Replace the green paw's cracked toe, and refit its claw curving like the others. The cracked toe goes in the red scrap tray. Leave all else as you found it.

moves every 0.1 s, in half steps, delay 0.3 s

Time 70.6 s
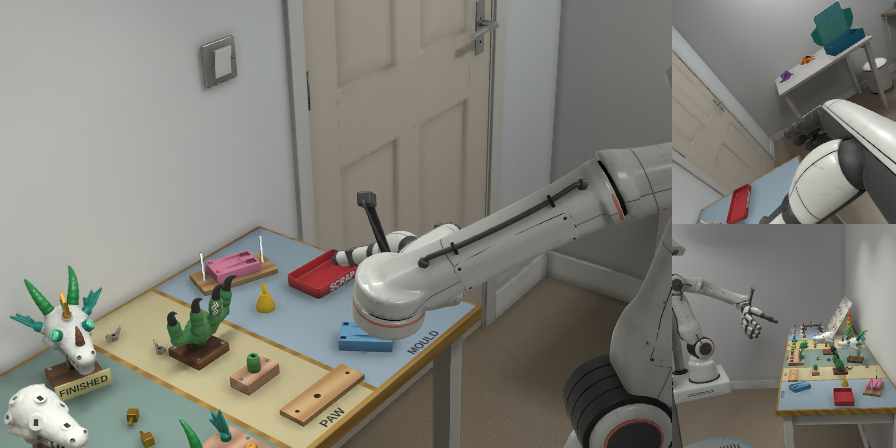C528 R515678567460540582590504542136t521485675i530648677m506649678r482650673l460647646e608621506

hold
Ri499500500m500498500
Ri497500500m500473498r500485502l500497502
Ri494500500m501437479r501441491l502469509
Ri493500499m502425446r502417458l509424494
Rm503449440r503434425l510416453
Rm502480460r501474440l505452435
Rm501496486r501495474l502489452
Rm500499492r501500497l500501485
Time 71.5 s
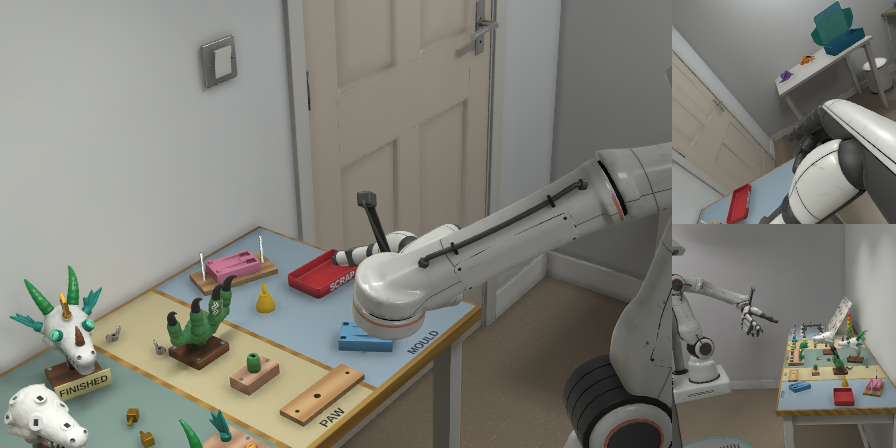C528 R515678567460540582590504542102t521484675i523645677m507571637r484570643l467583648e608621507

Ri500501500m500500494r501500494l501501494
R499498502498500499500t500506501i500496500
R495498504495498494500t500511501i500490500r500500496
R490496507491496489500t500513501i500488500
R487494511487494483500t500513500i500489500
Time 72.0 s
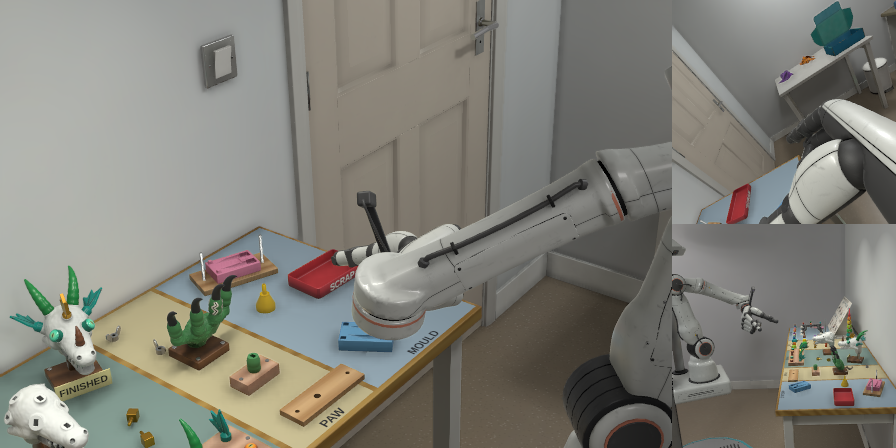C528 R515678567460540582590504542097t521485675i522643678m509562606r486557596l470555586e608621507

R482492514484490478500t500512500i500488500
R477492518479488475500t500512500i500489500
R475490521475486473500t500512500i500489500
R472490522474482471500t500511500i500488494
R471490523474480471500t500509498i500488487
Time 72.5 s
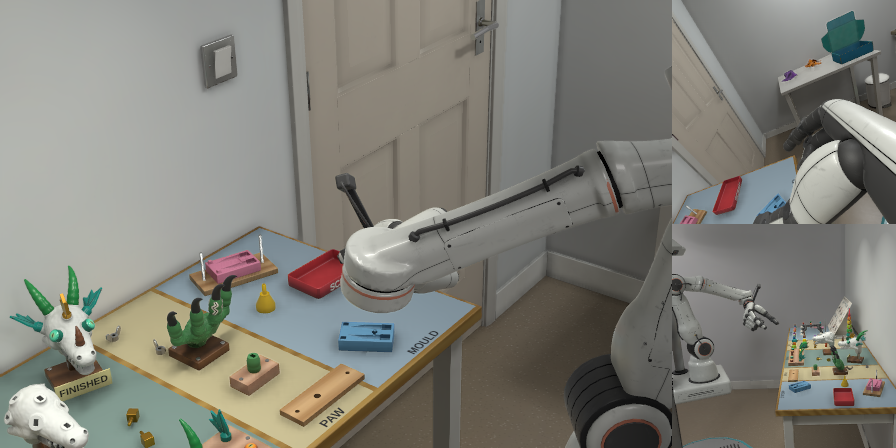C528 R512677569462555575588496548065t522506677i522623678m509562606r486557594l470556585e608621505

R471490523474480471500t500509493i501489480
R470490525474478474500t500510485i502490485
R470490525475476477500t500507486i502490493
R470492525475474480500t500504491i500497499
R467492526474472481500t501507492i500496500
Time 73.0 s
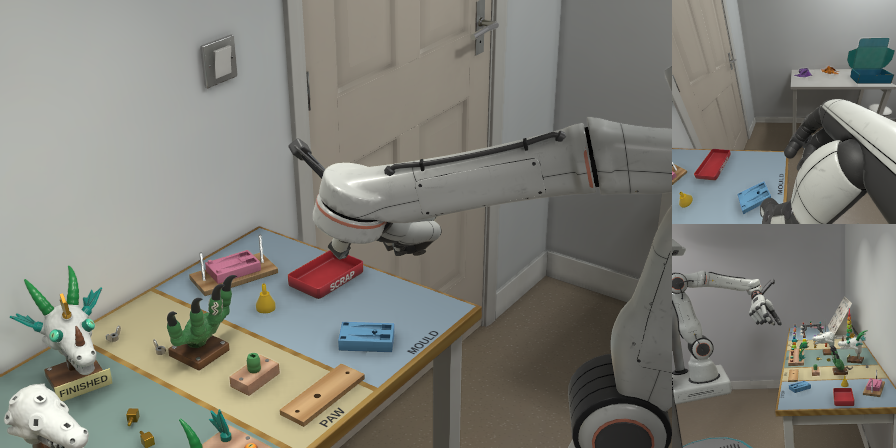C528 R505676574471580552576487564037t522524672i523602660m509562606r486557594l470556585e603620502

R467492526476470483500t502511494
R469492527477468484500t500505500i501493497m500500498r500500498l500500498
R469494527478466486500t500497499i500499500m500500499r500500499l500500499
R469494527478466489500t501498499
R466494527480464490500t501500498m500500501r500500501l500500501
